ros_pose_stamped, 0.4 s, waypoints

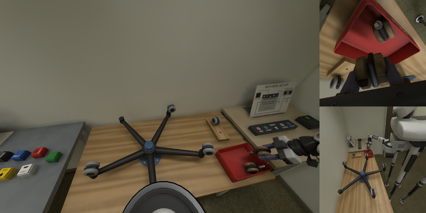R 555 -494 853, 18 47 -86, -94 33 -1, 44. Base. Camera 254 8 1401, 75 7 -66, 9 -100 0
pose: {position: {x: 0.5549, y: -0.4944, z: 0.8530}, orientation: {x: -0.559, y: 0.787, z: 0.146, w: 0.218}}
gripper: {position: 0.0436}
base: {forward: 0.0000, left: 0.0000, turn_left: 0.000}

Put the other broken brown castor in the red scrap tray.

pose: {position: {x: 0.5551, y: -0.4902, z: 0.8250}, orientation: {x: -0.559, y: 0.786, z: 0.147, w: 0.219}}
gripper: {position: 0.0336}
